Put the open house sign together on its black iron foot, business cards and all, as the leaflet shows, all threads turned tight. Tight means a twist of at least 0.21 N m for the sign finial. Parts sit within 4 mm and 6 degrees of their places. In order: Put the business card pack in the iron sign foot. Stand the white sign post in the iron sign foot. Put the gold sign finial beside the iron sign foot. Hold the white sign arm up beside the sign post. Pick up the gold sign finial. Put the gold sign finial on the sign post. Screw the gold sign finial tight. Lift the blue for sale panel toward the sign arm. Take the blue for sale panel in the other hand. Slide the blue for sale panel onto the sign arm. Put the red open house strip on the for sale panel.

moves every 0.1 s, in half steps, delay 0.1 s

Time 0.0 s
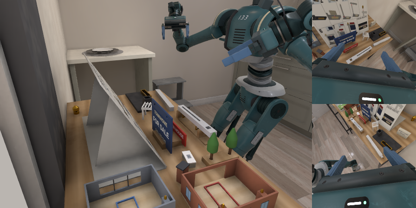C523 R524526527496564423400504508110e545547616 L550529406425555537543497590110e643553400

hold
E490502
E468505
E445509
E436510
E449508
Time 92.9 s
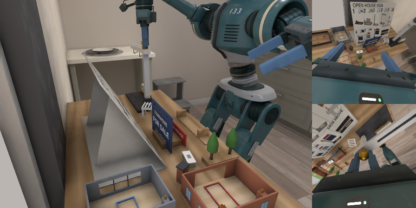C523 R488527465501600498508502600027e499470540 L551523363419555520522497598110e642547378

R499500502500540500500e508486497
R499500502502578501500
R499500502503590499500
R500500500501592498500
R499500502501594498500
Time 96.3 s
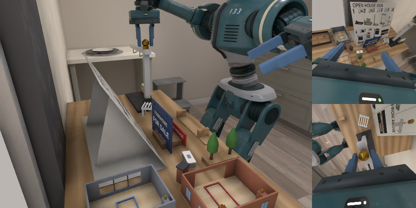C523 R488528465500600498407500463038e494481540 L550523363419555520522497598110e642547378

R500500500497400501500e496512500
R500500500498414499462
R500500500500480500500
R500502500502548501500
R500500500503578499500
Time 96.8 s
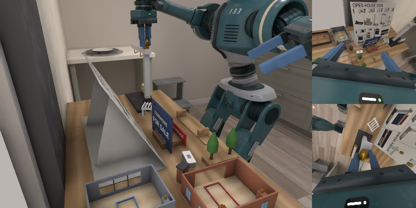C523 R488528465501600498439499421027e493484540 L550523363419555520522497598110e642547378

R500500500501584498500
R500500500501586498500
R499500502501586498500e507480503
R500500500500586500500
R500500500502578501500
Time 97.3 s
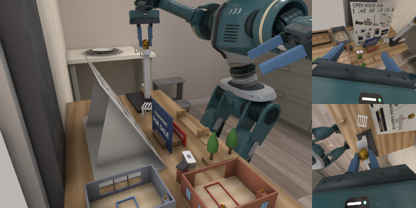C523 R488528465501600498401501488027e494481540 L550523363419555520522497598110e642547378

R498500499500550500500
R498500499
R497500501500504500500
hold
hold
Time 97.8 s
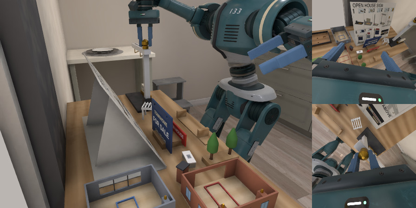C523 R488528465501600498402501518026e495479541 L551523363419555520522497598110e642547378

R500500500502542501500
R500500500503584499500
R498500499503598499500
R498500499501600498500
R497500501500600500500e513474501
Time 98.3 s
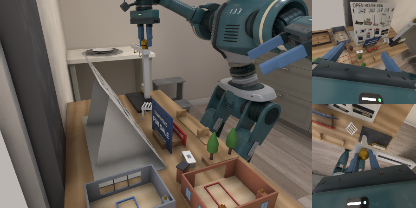C523 R488528465501600498428502570027e496477540 L551523363419555520522497598110e642547378

R499500502503598499500
R499500502503598499500
R498500499503598499500
R499500502503598499500
R499500502503600499500
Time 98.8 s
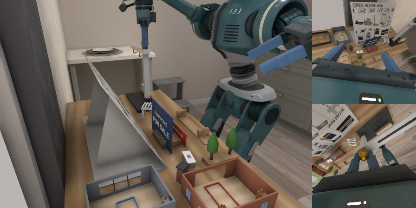C523 R488528465501600498513502599027e499471540 L550523363419555520522497598110e642547378

R501500503503600499500
R499500502503598499500e518472495
R502500501501598498500
R502500501501592498500
R500500500501558498500
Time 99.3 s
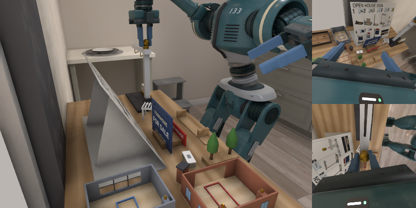C523 R488528465501600498587501549027e503464539 L550523363419555520522497598110e642546378

R500500500500520500500
hold
hold
R500500500500458500512
R500500500499414502500
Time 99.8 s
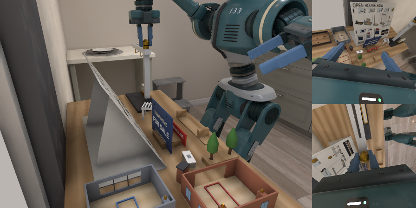C523 R488528465501600498592500538026e504463538 L550523363419555520522497598110e642546378

R500500500499400502500
R500500500499400502500
R500500500497400501500e487520505
R500500500497400501500
R500500500499398502500
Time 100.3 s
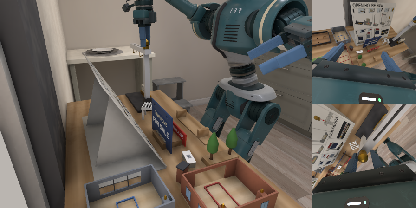C523 R488528465501600498522502597038e500469540 L550523363419555520522497598110e642546378

R500500500499398502500
R500500500497398501500
R500502500497398501500
R500502500499400502500e494516499
R500500500499400502500
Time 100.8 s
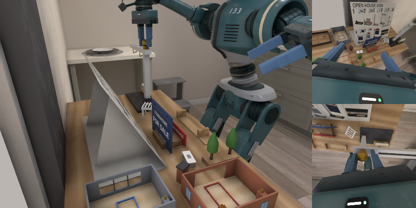C523 R488528465501600498431502573038e496476541 L550523363419555520522497598110e642546378

R500498500499398502500
R500500500498398499500
R500500500498398499500
R500500500497398501500e494514499
R500500500499400502500
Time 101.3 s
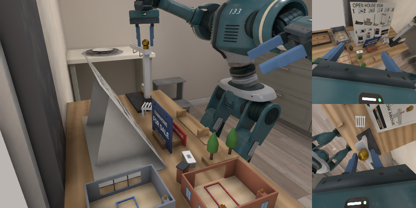C523 R488528465501600498401501483038e494481540 L550523363419555520522497598110e642547378

R500500500499398502500
R500502500497398501500
R500500500497398501500
R500500500499398502500e497508497
R501500498499398502500
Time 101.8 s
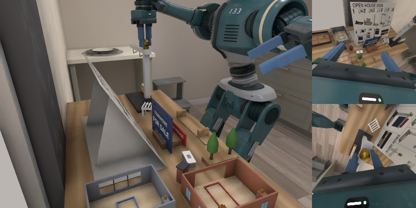C523 R488528465501600498459498409038e493485540 L550523363419555520522497598110e642547378

R500500500499400502500
R500500500497398501500
R500500500497400501500
R500500500499400502500
R500500500499398502500e499506497
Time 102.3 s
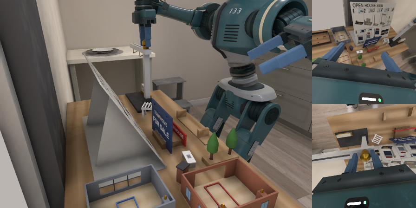C523 R488528465501600498552498414038e492489539 L550523363419555520522497598110e642546378

R500500500500412500462
R500500500500488500500
R500502500500566500500
R500500500503600499500
R500500500503608499500
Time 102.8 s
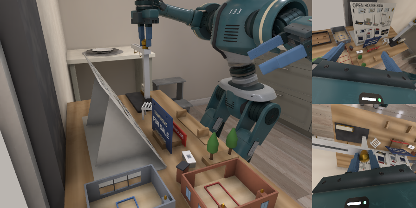C523 R488528465501600498562498421027e491490539 L551523363419555520522497598110e642547378

R497500501503608499500
R497500503501608498500e505482504
R497500501501608498500
R499500502503608499500
R499500502503608499500
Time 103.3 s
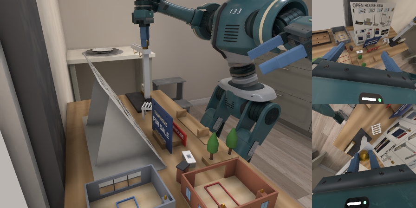C523 R488528465501600498465499406027e492486540 L550523363419555520522497598110e642547378

R500500500501608498500
R500500500501610498500e507478503
R501500503503608499500
R502500501503606499500
R501500498501600498500
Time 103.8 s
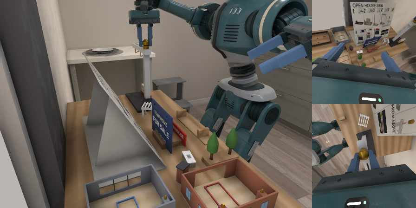C523 R488528465501600498402501480027e494481540 L550523363419555520522497598110e642547378

R498500499500564500500
hold
hold
hold
hold
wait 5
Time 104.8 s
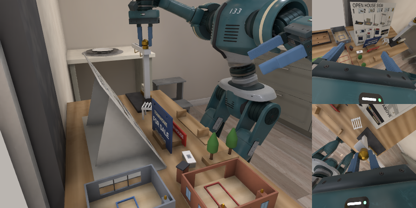C523 R488528465501600498402502518026e495479540 L551523363419555520522497598110e642547378

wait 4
R500500500502540501500
R500500500502574501500
R498500499500552500500
R497500501500518500500
hold
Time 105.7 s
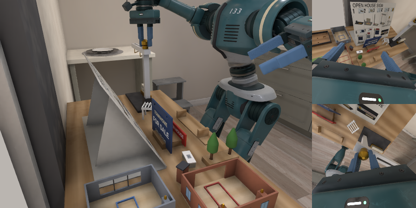C523 R488528465501600498413502550027e495478540 L551523363419555520522497598110e642547378

hold
R498500499502540501500e507486499
R498500499503572499500
R498500499501554498500
R499500502500520500500
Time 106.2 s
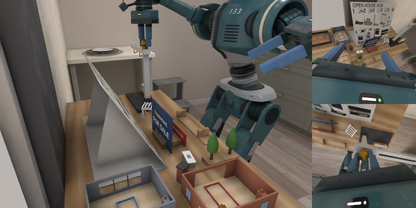C523 R488528465501600498434502575027e496476540 L551523363419555520522497598110e642547378

hold
hold
R500500500502540501500
R500500500503572499500
R497500501501552498500
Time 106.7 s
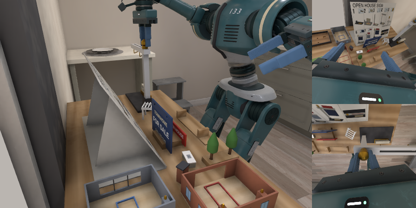C523 R488528465501600498453502588027e497475540 L551523363419555520522497598110e642547378

R497500501500520500500
hold
hold
R499500502500500500510
R499500502500500500509
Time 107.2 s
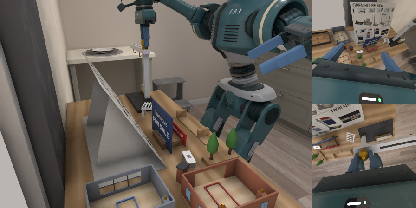C523 R488528465501600498467503594027e497474540 L551523363419555520522497598110e642547378

hold
hold
hold
R501494498500494500500
R502488496500484500500
R502480496500474500500
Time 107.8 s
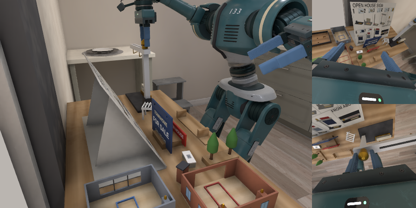C523 R488527465501600498465503594035e498474540 L550523363419555520522497598110e642547378

R502476496500468500500
R502478496499472502500
R501486498499472502485
R500492500500444500500e499502497
R500498500500410500500
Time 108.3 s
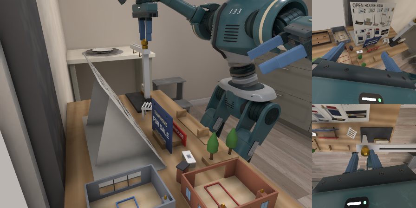C523 R488522464500600498442502581035e498473539 L550523363419555520522497598110e642547378

R498500499497394501500
R498500499497392501500
R500500500497392501500
R500500500499390502500
R500502500499390502500e495514498
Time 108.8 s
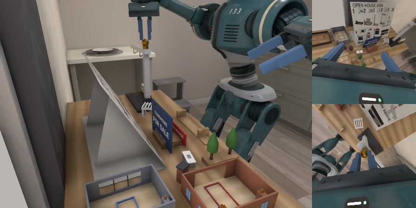C523 R488521464501600498400501499020e495478539 L550523363419555520522497598110e642547378

R500502500497392501500
R500500500497392501500
R500500500499392502500
R501500498499392502500
R500500500499400502497e496510498
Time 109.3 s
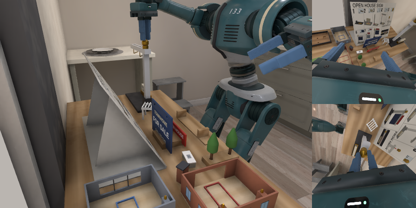C523 R488522464501600498451499413020e493483538 L550523363419555520522497598110e642547378

R500502500500446500500
R500504500500496500495
R500506500500522500500
R500510500501534498495
R500514500501538498500
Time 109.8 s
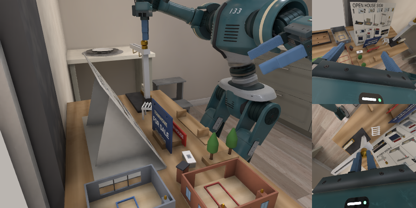C523 R488522464500600498486498401016e493484538 L551523363419555520522497598110e642546378

R498518499501538498500
R497518501501530498500
R497520501503522499500
R497520501503512499500
hold
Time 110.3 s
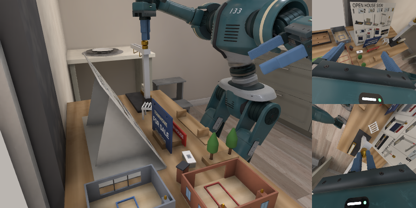C523 R488522464500600497459498409015e493483538 L551523363419554520522497598110e642547378

hold
R497522501501518498500
R497522501501534498500
R497524501502540496500
R497524501503540497500
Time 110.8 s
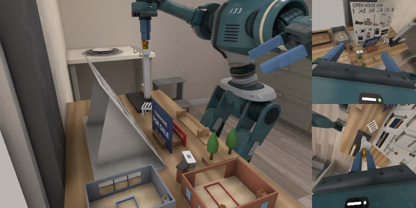C523 R489522464500600497447498415015e493483538 L551523363419554520522497598110e642547378

R497526501503540497500
R497526501501540498500
R497526501501540498500
R497528501503540497500e501498503
R499528502503540497500
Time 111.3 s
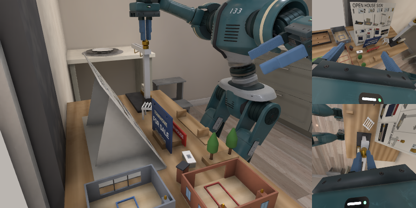C523 R489522464500600497421498439016e494482539 L551523363418554520522497598110e642547378

R499530502503540497500
R497530503503540497500
R497532503503540497500
R499532502503540497500
R499532502503538497500
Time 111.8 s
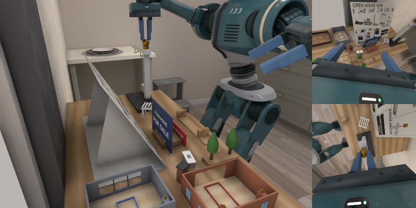C523 R488522464500600497404499472016e495480539 L551523363418554520522497598110e642547378

R499530502503524497500
hold
hold
R499532502503518497509
R499534502503534497500
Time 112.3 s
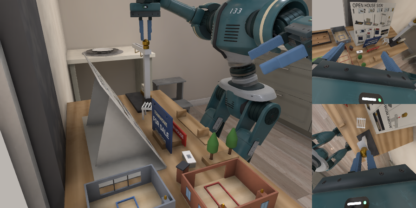C523 R489522464500600497401499488017e495479539 L551523363418554520522497598110e642547378

R499534502503538497500
R498536504503538497506
R498536504502540496500
R499536502504540495500
R499536502504540495500
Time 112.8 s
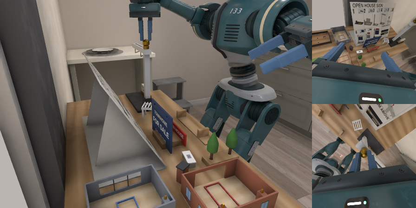C523 R488522464499600496402500522020e495478540 L551523363418554520522497598110e642546378

R499536502503538497500
R498536504503524497500
hold
hold
R499536502 L489502510502502501485
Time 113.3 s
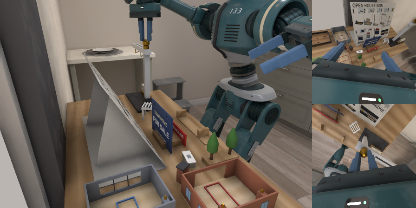C523 R488522464500600496410501544021e496477540 L551523363418554520522497598110e642547378

L480502524503506503471
L468502541504510506500
L458504558505514509467
L448504575506518511500
L441504587509522513470
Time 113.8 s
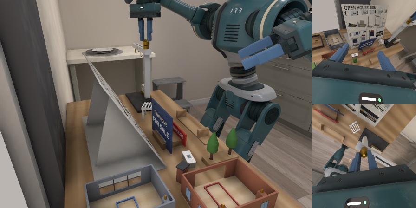C523 R489522464500600496410501544021e496477540 L545523373418550527529496596081e641548378

L437504590509524513500e486494487
L437504590509522515484
L438502593509522515500
L438502593510522516500
L440504589510522516500
